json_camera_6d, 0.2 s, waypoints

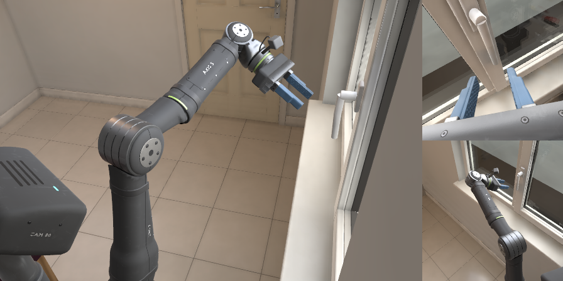R 225 -104 882, 73 68 -12, -59 52 -61, 46. Camera 1854, -6 -79 -62
{"arm": {"position": [0.225, -0.104, 0.882], "rotation": [0.348, -0.516, -0.782, -0.593, 0.525, -0.610], "gripper": 0.046}}

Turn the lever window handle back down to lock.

{"arm": {"position": [0.222, -0.107, 0.883], "rotation": [0.349, -0.516, -0.782, -0.595, 0.523, -0.610], "gripper": 0.046}}
